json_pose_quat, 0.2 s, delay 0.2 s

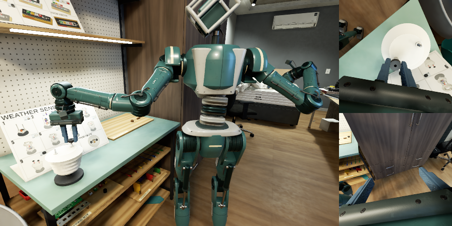R 265 -490 342, 70 48 -53, 66 -72 22, 110. L -191 647 170, 0 1 -100, -15 99 1, 25. Base. Camera -868 270 504, 95 -5 -31, -5 -100 1
{"right": {"position": [0.265, -0.490, 0.342], "rotation": [0.084, -0.794, -0.366, -0.478], "gripper": 0.110}, "left": {"position": [-0.191, 0.647, 0.170], "rotation": [0.000, -0.077, 0.997, 0.003], "gripper": 0.025}, "base": [0.000, 0.000, 0.000]}

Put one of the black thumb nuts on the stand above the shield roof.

{"right": {"position": [0.265, -0.489, 0.342]}, "left": {"position": [-0.191, 0.648, 0.158], "gripper": 0.000}}
